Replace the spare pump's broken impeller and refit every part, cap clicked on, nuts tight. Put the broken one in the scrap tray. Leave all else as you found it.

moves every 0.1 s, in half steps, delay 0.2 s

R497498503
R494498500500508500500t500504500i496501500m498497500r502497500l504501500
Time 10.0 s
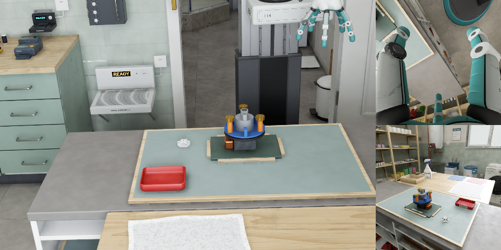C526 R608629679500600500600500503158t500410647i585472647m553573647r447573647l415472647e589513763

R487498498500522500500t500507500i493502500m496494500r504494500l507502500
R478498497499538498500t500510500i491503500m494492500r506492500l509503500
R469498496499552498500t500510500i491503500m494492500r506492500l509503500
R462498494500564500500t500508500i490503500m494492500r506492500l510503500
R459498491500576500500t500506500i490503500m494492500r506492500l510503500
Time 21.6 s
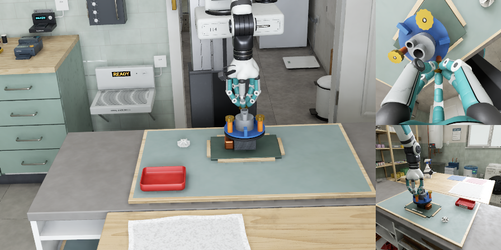C526 R534668638500600500517500599016t500485647i516495647m510513647r492514648l482496648e530526701

R499498503500606500500i497501499
R499498503500608500500i498501499r501498499
R499498503500608500500m499499499
R499498503500608500500
R499500503500608500500
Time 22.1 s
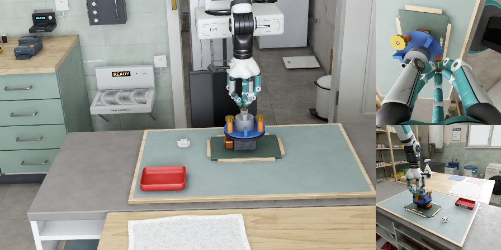C526 R534667638500600500583500555015t500485647i515495647m510513647r491513647l485495647e530525702

R498500501500608500500
R498500501500608500500
R497498503500608500500
R497498503500608500500
R499498503500608500500
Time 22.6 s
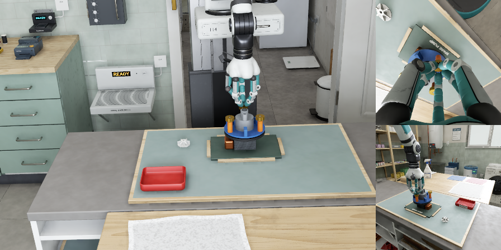C526 R534668638500600500592500460014t500485647i514495647m509512647r491512647l485495647e530525702

R498498501500608500500
R498500501500608500500
R499500503500608500500
R499498503498608501500
R499498503498608501500
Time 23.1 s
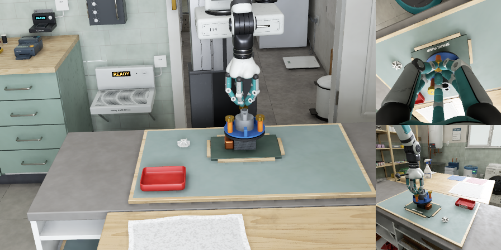C526 R534667638500600500517500401014t500485647i514495647m509512647r491512647l485495647e530525702

R497498503499608498500
R496498501499608498500
R498498501500610500500
R499500503500608500500
R499500503500608500500
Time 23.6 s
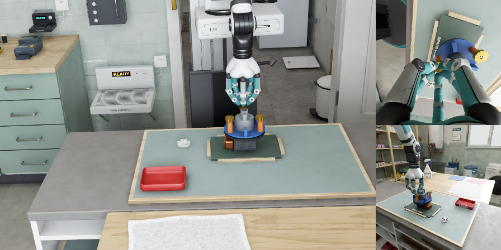C526 R534667639500600500426500432014t500485647i514495647m509512647r491512647l485495647e530525702

R499498503500608500500
R499498503500608500500
R499498503500608500500
R496498501498608501500
R498498501498608501500
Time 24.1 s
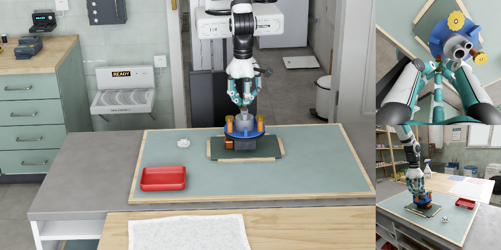C526 R534667639500600500403500525014t500485647i514495647m509512647r491512647l485495647e530525702

R499498503500608500500
R499498503500596500500
R499500503500556500500
hold
hold
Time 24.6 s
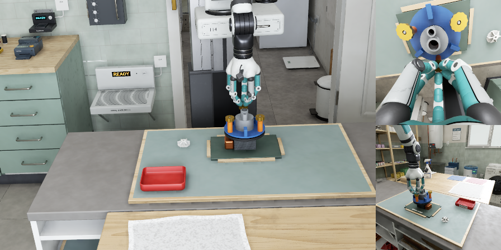C526 R534667638500600500465500594014t500485647i514495647m509512647r491512647l485495647e530525702

R496506501
R496512501500492500500
R496510501500456500500
R499506503499416498500
R499506503500396500500
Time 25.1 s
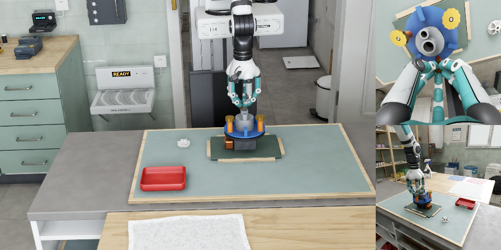C526 R534669638500600500471500596014t500485647i515495647m509512647r491513647l485495647e530526701

R497506503500392500500i499499500l500501500
R496506501500390500500
R496506501500390500500
R499506503500390500500
R499506503500390500500i499499500m500499500
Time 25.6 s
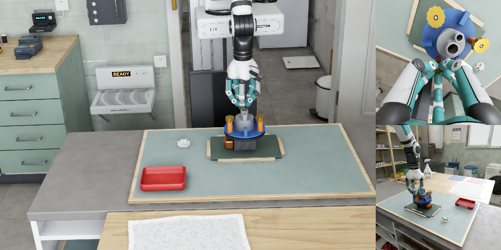C526 R534669639500600500408500539014t500485647i515496647m509513647r491512647l485494647e530526701

R499506503500390500500l501502500
R499506503500390500500
R497506503500390500500m500498500
R497506503500390500500l501502499
R499506503500390500500r501500499l501503499
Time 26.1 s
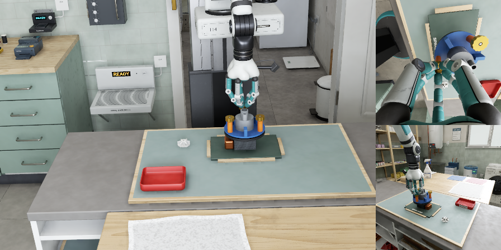C526 R534669638500600500417499444014t500485647i515496647m509513647r491512647l486495647e531526701

R499506503502390499500i498499500
R497506503502390499500r500501500
R497506503500390500500i498499499r500500501
R497506503500390500500m500499499l501504499
R497506503500390500500r500499500
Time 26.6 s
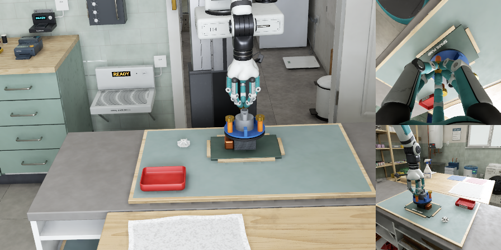C526 R534669638500600500502500400014t500485647i514495647m509512647r491512646l485494647e530526701

R497506503500390500500t500499500
R497506503501390502500
R497506503501390502500l502504499
R497506503500390500500l502504499
R497506503500390500500
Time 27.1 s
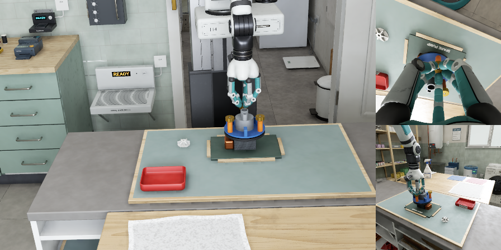C526 R534669638500600500585500447014t500485646i515495647m509512647r492513647l485495647e530526701

R497506503500390500500
R497506503500390500500i497499499
R497506503500390500500t500501500r499499499
R496506501500390500500r499498499l502503499
R496506501500390500500i496498499
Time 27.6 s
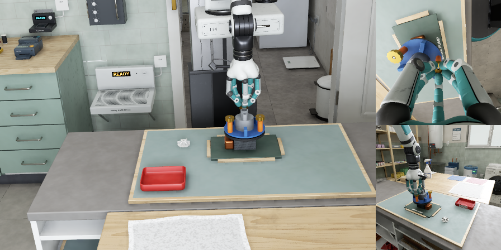C526 R534669638500600500590500543015t500485646i515496647m509513647r492513647l485496647e530526701

R497506503500392500500
R499500503500418500500m499497500r500499500
R499492503500460500500l503502499
R499488503500516500500
R497490503498570501500i497500499r501500500l503501499
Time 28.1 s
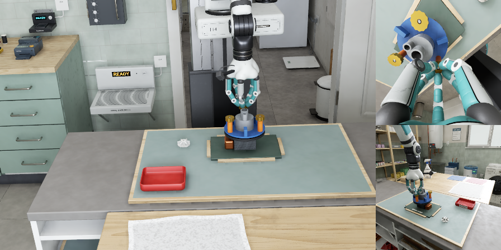C526 R534669638500600500521500598014t500485646i515495647m509513647r490512646l485496647e530526701

R497494503500600500500i501501500m500500499l500499500
R499498503500606500500l499498500
R498498501500608500500i502501500m501502500
R499500503500608500500
R498498501500608500500
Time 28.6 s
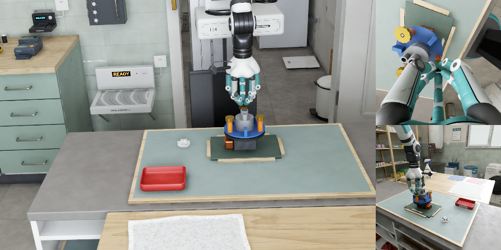C526 R534667639500600500571500570013t500485646i513494646m508511646r491512647l487497646e530525702

R499498503500608500500
R499498503500608500500
R499500503500608500500
R498500501500608500500
R498498501500608500500
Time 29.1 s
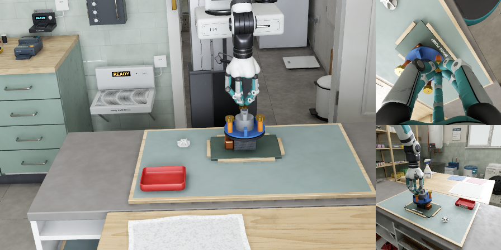C526 R534667639500600500598500479014t500485646i514495646m509512647r491512646l486496646e530525702

R497498503500608500500
R497498503500608500500
R499498503499608498500
R498498501497608499500
R498498501500608500500
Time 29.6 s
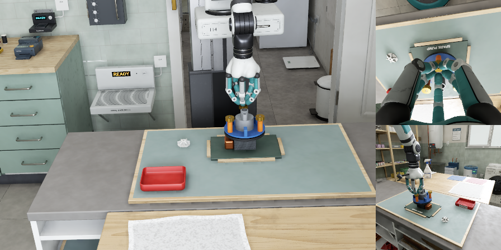C526 R534667639500600500536500407014t500485646i514495646m509512647r491512646l486496646e530525702

R499498503500608500500
R499500503500608500500
R497500503500608500500
R496498501500608500500
R498498501500608500500
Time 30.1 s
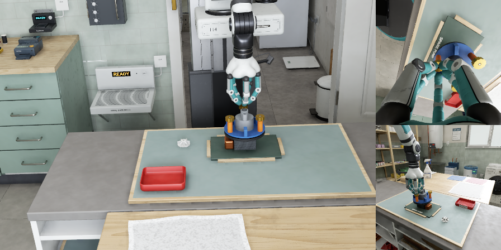C526 R534667639500600500441500419014t500485646i514495646m509512647r491512646l486496646e530525702

R499498503500608500500
R499498503498608501500
R499498503498608501500
R499498503499608498500
R499498503499608498500
